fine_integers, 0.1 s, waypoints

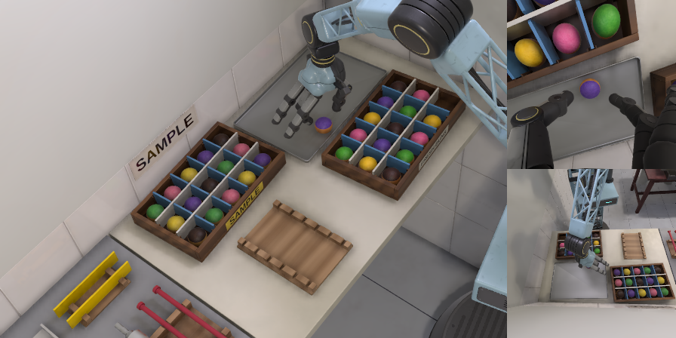R 696 -126 70, 3 6 -100, 50 86 7, 63, tips 0 -44 176, 30 125 157, 0 42 178, -30 124 157. Base. Camera 39 1065 1508, 39 -51 -77, -87 -48 -13
69639,-12595,7021,8157,30156,1107,6337,0,-4438,17580,3035,12472,15678,0,4229,17781,-3034,12434,15680,0,0,0

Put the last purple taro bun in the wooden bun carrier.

69646,-12597,6011,8158,30154,1106,5534,0,-3938,17579,3034,12482,15665,0,3729,17781,-3034,12360,15766,-19,0,-9
